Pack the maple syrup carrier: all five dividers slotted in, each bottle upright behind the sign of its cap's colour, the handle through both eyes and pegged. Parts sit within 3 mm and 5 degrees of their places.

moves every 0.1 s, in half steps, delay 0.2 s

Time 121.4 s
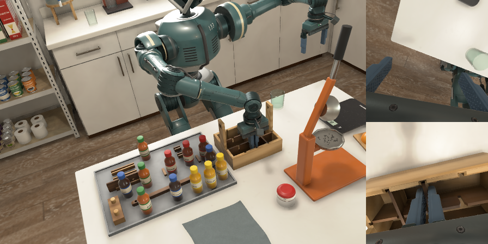C537 R540731495501600500407501463015e470647500 L623683594500600500414500449110e608645666

R500496500
R500484500
R499466499
R492440494500502500500
R479422489500508500500
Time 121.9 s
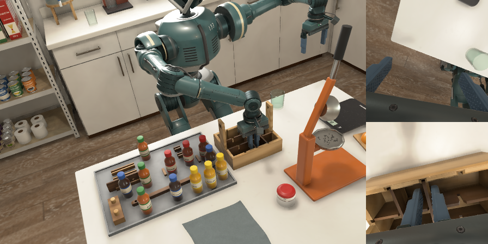C537 R540727495501600500407501464016e469645500 L623683594500600500414500449110e608645666

R456426478500516500500
R432446469500522500505
R414460464501528501500
R404470465501532501500
R399476467500534500500
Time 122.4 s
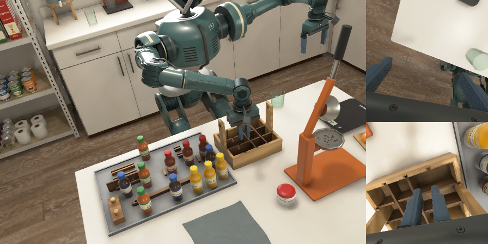C537 R523710488501600500402501482021e453635498 L623683594500600500414500449110e608645666

R394480468500536500500e399482501
R393488470501536501500e402486507
R395496473501534501500e406496511
R394500474501534501500e405504517
R392500475500534500500e405508523
